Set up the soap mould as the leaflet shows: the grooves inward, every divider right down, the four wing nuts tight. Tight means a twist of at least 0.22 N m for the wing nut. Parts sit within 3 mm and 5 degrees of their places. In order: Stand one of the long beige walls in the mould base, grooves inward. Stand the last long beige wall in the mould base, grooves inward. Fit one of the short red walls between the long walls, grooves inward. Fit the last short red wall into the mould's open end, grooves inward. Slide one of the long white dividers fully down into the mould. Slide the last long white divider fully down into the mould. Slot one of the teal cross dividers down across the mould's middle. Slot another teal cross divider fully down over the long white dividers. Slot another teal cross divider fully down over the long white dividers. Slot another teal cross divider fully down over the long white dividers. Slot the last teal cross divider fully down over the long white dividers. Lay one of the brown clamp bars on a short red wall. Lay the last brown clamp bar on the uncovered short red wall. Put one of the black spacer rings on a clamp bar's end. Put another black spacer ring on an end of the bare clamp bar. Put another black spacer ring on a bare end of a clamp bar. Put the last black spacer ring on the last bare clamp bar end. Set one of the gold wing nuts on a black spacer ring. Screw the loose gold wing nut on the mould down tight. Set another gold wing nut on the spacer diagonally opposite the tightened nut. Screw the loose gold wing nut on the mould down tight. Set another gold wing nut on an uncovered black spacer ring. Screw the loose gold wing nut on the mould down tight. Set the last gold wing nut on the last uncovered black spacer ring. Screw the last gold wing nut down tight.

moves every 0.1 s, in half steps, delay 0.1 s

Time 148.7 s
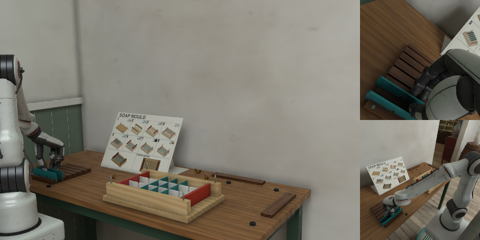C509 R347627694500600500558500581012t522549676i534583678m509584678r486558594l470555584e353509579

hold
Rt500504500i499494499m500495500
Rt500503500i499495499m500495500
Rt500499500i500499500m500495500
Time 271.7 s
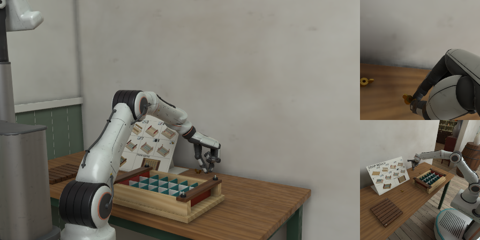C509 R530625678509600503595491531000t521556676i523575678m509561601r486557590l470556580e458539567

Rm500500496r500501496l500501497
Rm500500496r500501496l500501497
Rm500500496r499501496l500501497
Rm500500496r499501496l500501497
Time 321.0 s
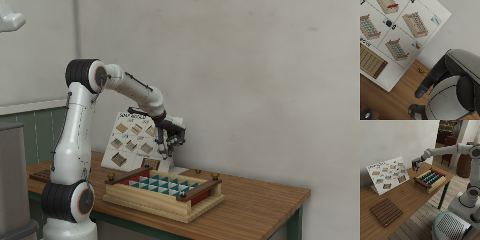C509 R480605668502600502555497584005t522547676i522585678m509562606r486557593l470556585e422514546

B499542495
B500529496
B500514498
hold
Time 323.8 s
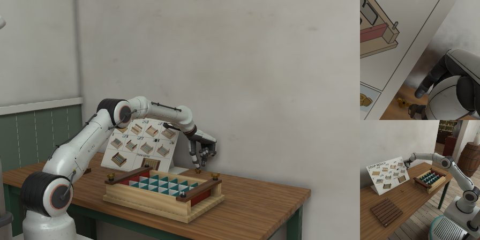C509 R523627702506600505569492572005t522547676i522585678m509562606r486557593l470556585e442548587

hold
hold
hold
R498510499
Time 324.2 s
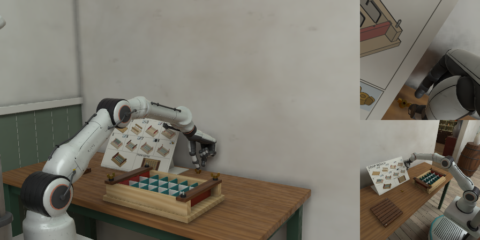C509 R523627703506600506569491572005t522547676i522585678m509562606r486557593l470556585e442548587

R498522499
R498528499
R501522498
R501512498
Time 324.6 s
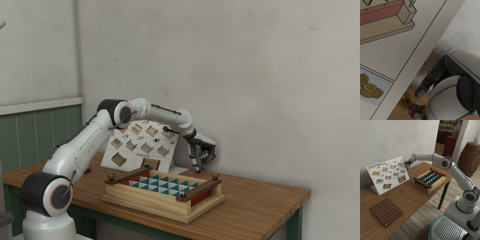C509 R523631703506600506569492572005t522547676i522585678m509562606r486557593l470556585e442549588

hold
hold
Rt499503500i500498500
Rt500505500i501496500
Rt500505500i501495500
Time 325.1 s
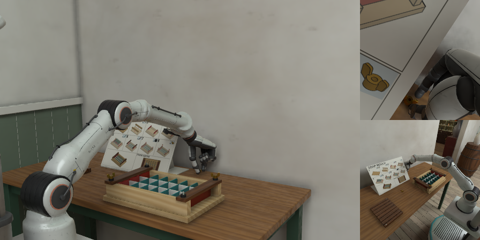C509 R523633703506600506569491572004t522548676i522584678m509562606r486557593l470556585e442550588

Rt500504500i500495500
Rt500504500i500496500
Rt500504500i501495500
Rt500504500i501495500
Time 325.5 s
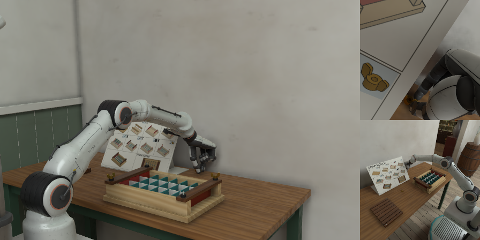C509 R523633703506600506569491572000t522553677i523579678m509562606r486557593l470556585e442550588

Rt500502500i500499500
Rt501506498i501494498m500500498r500500499l500500499
Rt501513495i502488495m500499495r500500496l501500496
R498496499t502517494i503482493
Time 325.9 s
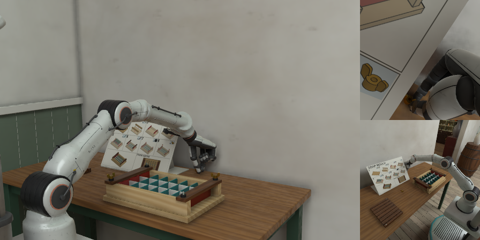C509 R523633703506600506569491572000t522556677i523576678m509562605r486557593l469556584e442550588

R498478499m500500495r500500496l501501496
R499460497m500500495r500500496l501501496
R499454497r500501496
R499462497m500500496r500501496l500501497
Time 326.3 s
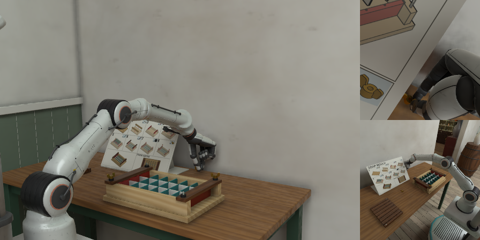C509 R523629703506600506569491572000t522556676i523575678m509562599r486557588l470556579e442548588

R501480498t502517494m500500496r500501496l500501497
R501492498
Rm500500496r500501496l500501497
hold
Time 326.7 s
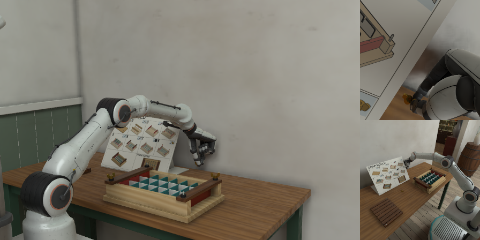C509 R523625703506600506569491572000t522556676i523575678m509561594r486558583l470558575e442548587

R496496495m500501497r499502498l500501498
R482492484502502501500
R467488469502506501500m500502498r499502499l500501499
R451480454500508500500
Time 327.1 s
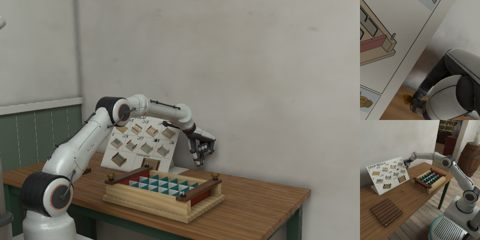C509 R521624702506600506570491571000t522556676i523575678m509562590r486559580l469559573e440545586

R439478444498510499500
R430476438499512502500
R426476433499512502500
R426474431497512501500
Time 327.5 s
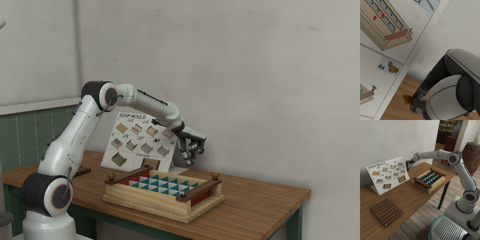C509 R509620690507600507575490565000t522556676i523575678m509564589r486560580l469560572e431530576

R426474431496512502500
R426474433496512502500
R423472436496514502500
R421466442496514502500
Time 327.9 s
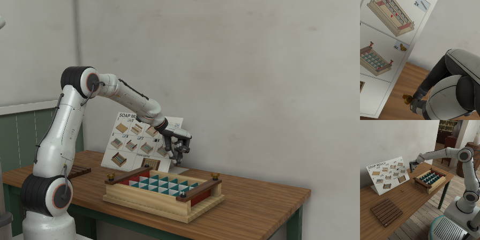C509 R491614674508599507581490557000t522556676i523575678m509564589r486560580l469560572e416516558

R421460449496512502500
R418456457496512502500
R420456462496512502500
R431466470495510504500
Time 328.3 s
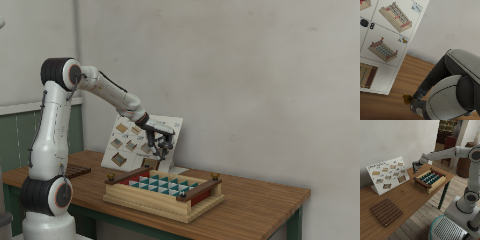C509 R476606664509599506586489550000t522556676i523575678m509564589r486560580l469560572e408512548

R447480475495508504500
R471502486
R489520495499502502500
R498518499
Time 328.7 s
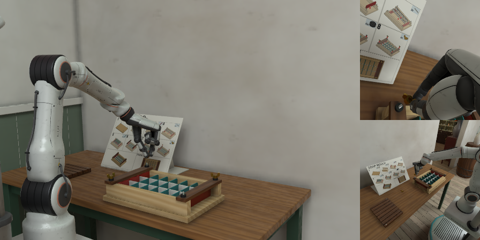C509 R465603659508600505589491545000t522556676i523575678m509564589r486560580l469560572e404511542

R499506497499500502500
hold
hold
hold
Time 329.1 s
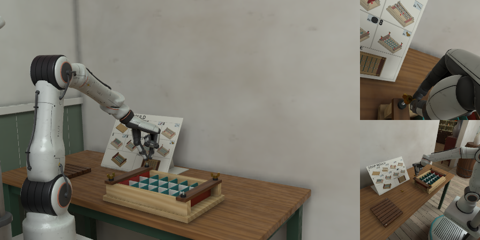C509 R464605659508600504589491545000t522556676i523575678m509564589r486560580l469560572e404511543

R501504498
R501508498
R501510498
R501508498
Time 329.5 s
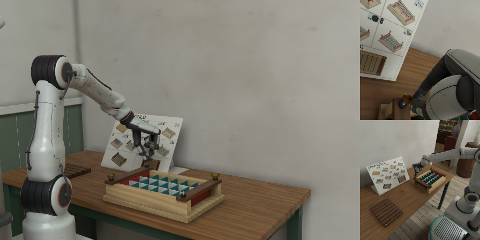C509 R464606659507600504589492544000t522556676i523575678m509564589r486560580l469560572e405511543

R499510497
R499510497
R501508498
R501506498
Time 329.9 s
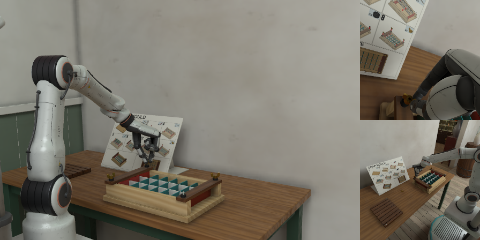C509 R464609659507600504589492545000t522556676i523575678m509564589r486560580l469560572e405511544

R499504497
hold
hold
R501498498
hold
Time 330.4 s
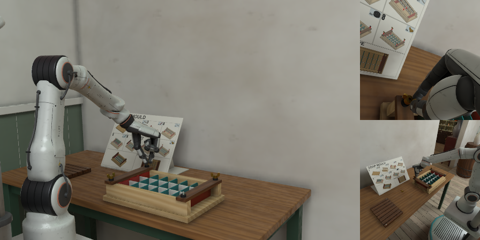C509 R464609659508600504589491545000t522556676i523575678m509564589r486560580l469560572e405511544

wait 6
Rt502512496i502489496
Rt500503499i500497499
Rt500499500i500501500
Rt500499500i500501500r501500500l499500500
Rt500499500i500502500
Rt500498500i499502500
Rt500494500i499507500m500500503r500499502l501500502
Rt500487500i498513500m500497506r499499505l503496504
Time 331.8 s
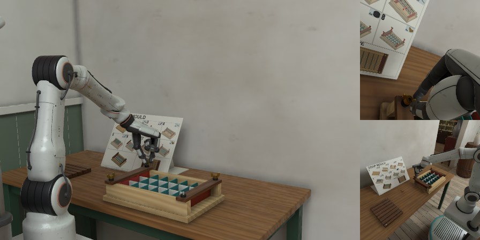C509 R464609659507600504589492544000t521553677i523578678m509564589r487560580l468560572e405511544

Rt500486500i498515500m500496508r499499505l501498505
Rt500491500m499500507r500498509l501498507
Rm500500505l501499506
Rm500500503r500499507l501499505
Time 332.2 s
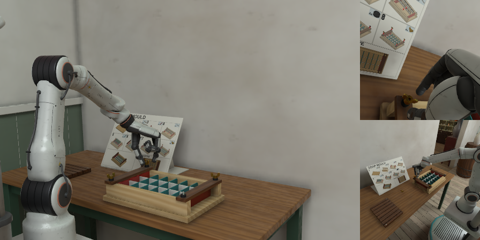C509 R464609659507600504589492544017t521539677i521594678m509562599r486557590l469556581e405511544

R505498496m500500503l501499503
R524496492498500503500m499500503l500500502
R547494490497500505500m499500503r500500501
R556496503497500505500m500500503l500500501
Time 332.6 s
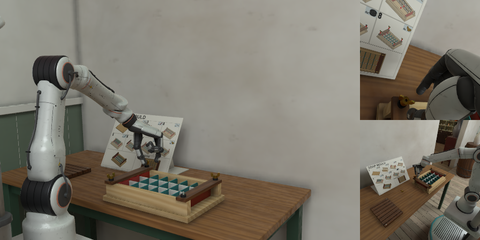C509 R468609658506600503589493545018t521539677i521595678m509561602r486557593l470556584e405511545

R550500518496498507500m500501503
R529500540497488505500
R508500546498480503500
R488498526501476503500
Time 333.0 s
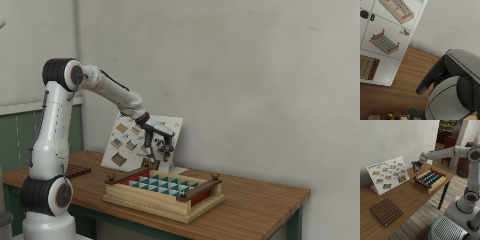C509 R476609665501600499585500552018t521539677i521595678m509561605r486557594l470555585e411514553

R475496498502476501500
R463494476503476499500i501499500m499500501l501500500
R454498472503476499500
R449500494502476501500
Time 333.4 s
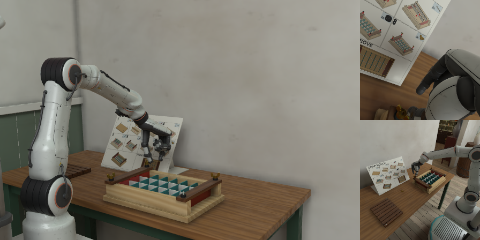C509 R470609664501600500576500565014t522543676i522595678m508561605r486557594l470555585e410513549

R449502520499476502500t500495501
R466500545499474502500t502494501
R489500555502476501500t506496501
R518500545502476501500
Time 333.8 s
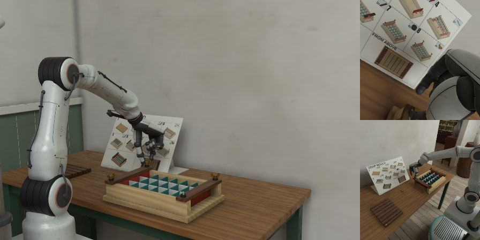C509 R462609669501600499562500578022t518534677i522594678m508561605r486557594l470555585e408512548

R538498527502476501500t504504500
R544498498503476502500t502506500
R537498472503476502500t500507499
R518498454503476499500t497506499
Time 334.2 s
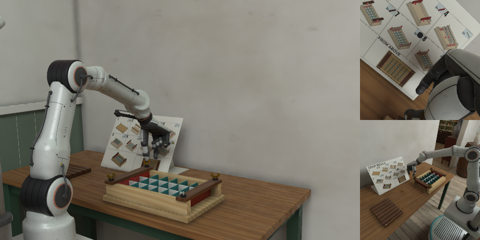C509 R469609673500600499547501589019t527537677i522594678m508561605r486557594l470555585e413514554

R491498451503476499500t495502499m499501500
R463498462502476501500t495498500i501500500
R446502480499476502500t496494501
R444502509499476502500t499492502m499500500
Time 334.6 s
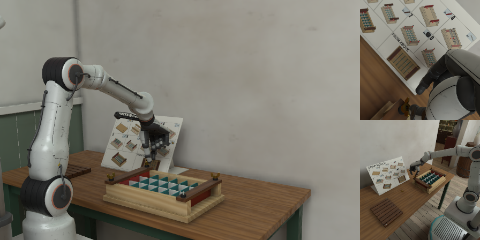C509 R465609665501600501529499596010t519546675i523594678m507562605r486557594l470555585e412512547

R453502532499476502500t503490502
R476506544498476503500t509492502m499500500
R498506544500476504500t514496502i501500500
R521506530502476504500t518505501m499500500
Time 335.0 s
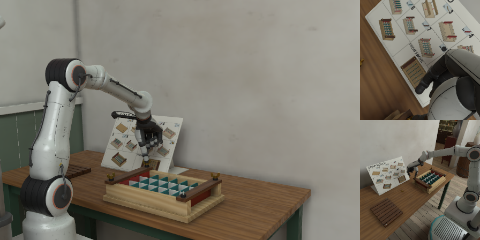C509 R460608672502600499511501599030t509527677i524594678m507562605r486557594l470555585e413513551

R533508512502478504500t518515499i501500500
R535510487503478502500t513523498m499500500
R523510465505476503500t504527497
R500510455506476502500t499526496
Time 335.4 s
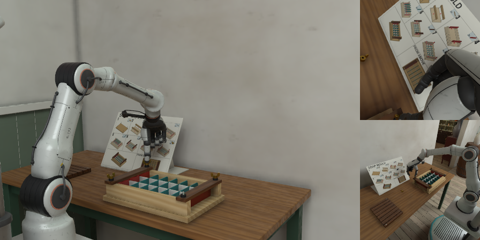C509 R465608672500600498492502600030t534527678i525594678m506562605r486557594l470555585e418516557

R478510457504476500500t496520496m499500500
R455508473502474501500t494512497i501500500
R443506496499474502500t494505499
R447506523499476502500t496501500m499500500
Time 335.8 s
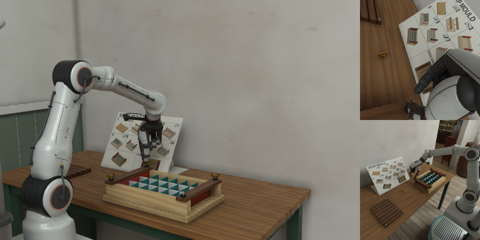C509 R460609665501600501474500596010t524547675i526594678m505562605r486557594l470555585e418515553

R468504542501476503500t497502500
R501498543501476503500t497500500
R526498533499476502500t497497501m499500500
R540500509501476503500t499493502i501500500
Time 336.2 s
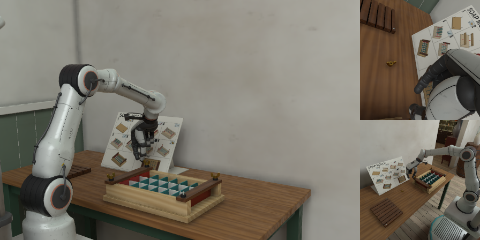C509 R455609673500600500456500590009t521547675i527594678m505562605r486557594l470555585e420518560

R541500484502476501500t500493502
R529498462502478501500m499500500
R508498448500478500500t501497500
R480498449500476500500m499500500
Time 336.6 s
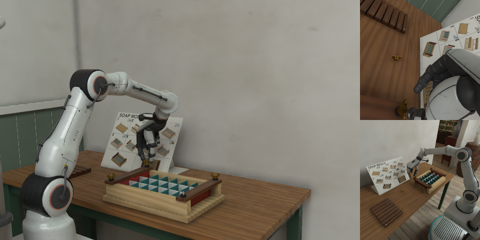C509 R462610669500600501441499581016t521540677i528594678m504562605r486557594l470555585e427522564

R458498461497476501500
R446500484497476501500m499500500
R446500510497476501500t505501500i500501500
R464500534496476502500t504504500m498500500
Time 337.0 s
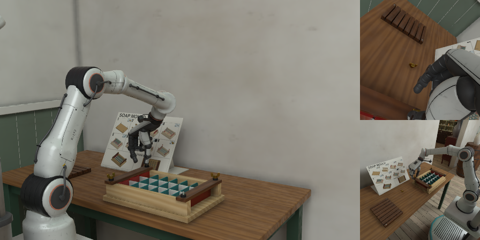C509 R454609663500600502427499568022t520534677i529594678m503562605r486557594l470555585e425520561

R489500543498476503500t503506499i501500500
R517502537499476502500
R537500519500476500500t498505499
R547500494500476500500t496502500m499500500
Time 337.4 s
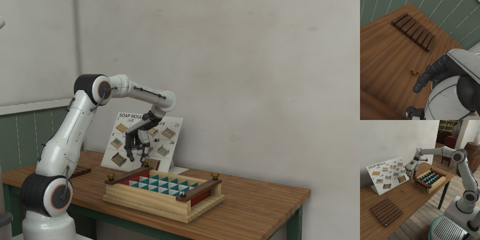C509 R454609671499600500414499551014t526542676i530594678m502562605r486557594l470555585e430529573

R541500469500476500500t495499500m498500500
R520502451500476500500t495495501i500501500
R498500444500476500500t498493501
R484500454497476501500t502492502
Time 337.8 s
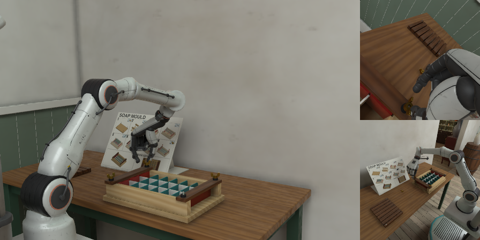C509 R459609665499600502407499537012t516545675i531594679m501562605r486558594l470555585e433530574

R481500474496480502500t507494502r500499500
R499490494497488505500t507498501i499499500m499500500
R520478506498496506500t507501500r499500500
R528478508t504502500
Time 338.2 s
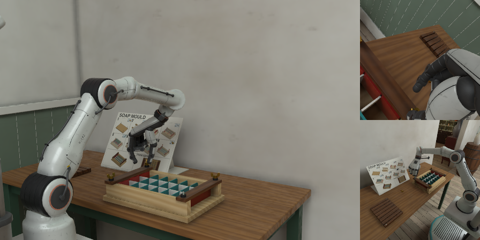C509 R458608661497600502403497525021t521535677i531595679m501561605r485557594l470555585e433530573

R520484506t500503500
R509492504
Rt498502499
hold
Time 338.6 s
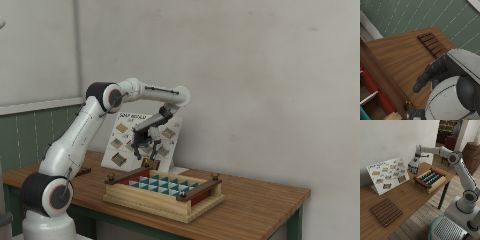C509 R462605662496600501403496525017t522539677i531594679m501561605r485557594l470555585e436533576

R499498497t499505499i498501499m500501500
Rt500510500i499496499
Rt500511500i499493500
Rt500508500i499495500
Rt500503500i499493500
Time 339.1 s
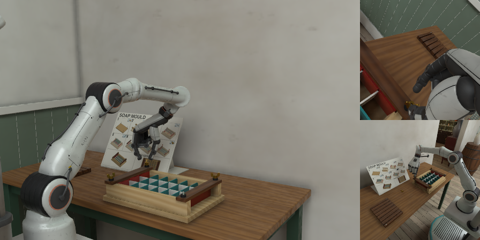C509 R462605662496600501403496525008t522547677i531593678m501561605r485557594l470555585e436533576

Rt500502500i499492499r499500500
hold
Rt500499500
Rt500505499i499498499m500501500r500500499l501500499
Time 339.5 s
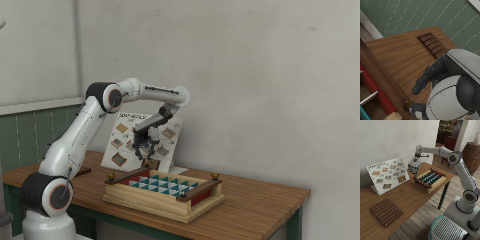C509 R462605662496600501403496525002t522551677i531587678m501561604r484557594l470555585e436533576

Rt500501500i499499500m500501501r500499500l501500500
Ri500498500r500500501
Rr500500501
hold
Rt500499500i499497500
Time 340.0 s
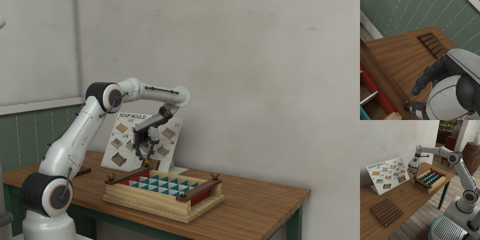C509 R462605662496600501403496525000t522553676i531586678m501562605r484557594l469555585e436533576

Ri499497500
Ri499497500
Rt500504499i500497498r500500499
Rt501511497i501492496m500500497r500500496l501501497
Rt500501500i500500499m500500501r500500499l501500500
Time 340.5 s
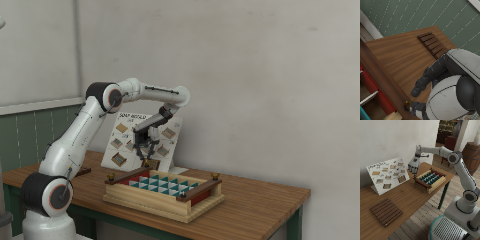C509 R462605662496600501403496525000t522554676i531581677m501562605r484557594l469555585e436533576

Rt500503499i500497500m500500499r500500498l501500499
Rt501506497i501493498m500500496r500501496l501501497
Rt501512496i502488496m500499495r500500496l501501496
Rm500499495r500501496l501501496
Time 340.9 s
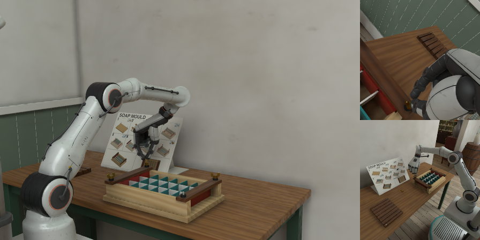C509 R462605662496600501403496525000t522560674i533575675m501562601r484558590l469557581e436533576

R499500497t500503499i499498499m500499495r500501496l501501497
R499506497t499494502i496506502m500500495r500501496l501501497
R499512497t499493502i496507502m500500495r500501496l501501497
R501514498500504500500t500494502m500501497l501500497
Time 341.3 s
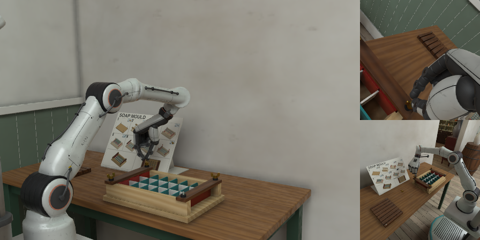C509 R461606662496600501403496525000t521559674i532577676m502561596r485558585l469558577e436533576

R501512498500510500500t501503499i499496499m499501499r500501499l501500499
R499506497500522500500t502510496i500489496m499501499r500502499
R499504497503532499500t501513496i500488496m499501498r500502498l500500499
R497502498503536499500t502510496m500501497r500501497l500501498
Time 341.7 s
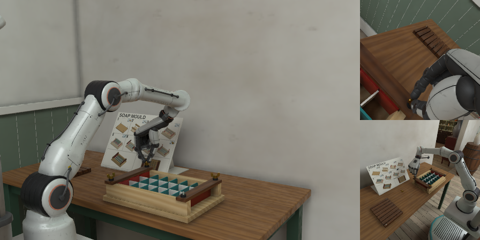C509 R462609662496600501408496539000t520559674i531574675m501563593r485560583l469558575e435530572

R497502498503536499500t502507498i498496499m501501497r500501497l500501497
R497502498502528501500i497497499m503501497
R499502497502518501500t503504499i496498499m503501498r500501498
R498502499501512498500t504504499i497499499m503500499
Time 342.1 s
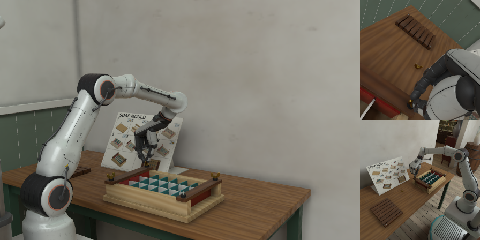C509 R462609662496600502418496557000t519561674i530573675m504564590r485560580l468559573e432526568

R498502499501512498500t503502499i497499499m502500500
R498502499500512500500t503501500i498499500m502500500
R499502497502514501500i498499500m502500500
R498502496503524499500t503503499i499497499
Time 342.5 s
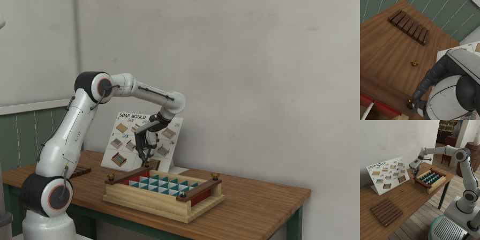C509 R462609663497600502423496564000t520560674i526575675m507564589r485561580l468559572e430524565

R498502496501534498500
R497502498500538500500t503502500i499498499m501500500
R497502498500536500500t503492503i498506502m500498516r501496514l502496512
R498502496501526498500t503495502i498505502m500498516
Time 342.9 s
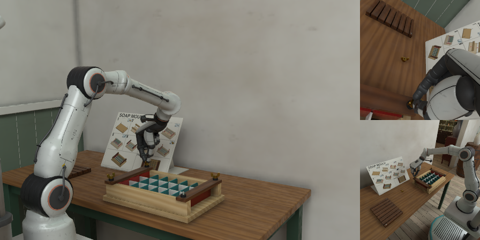C509 R462609663497600502442496581000t518560674i525576676m508564590r485560580l468559573e426520560

R498502496501516498500t504499501i499500500m501499509r500498508l501498507
R498502496501514498500t504503500i500494498m501500496r500501496l501501497
R498502496503514499500t504492503i500501501m500500502r500500502l500500501
R498502496502512501500t504490503i499503502m500500503r500500503
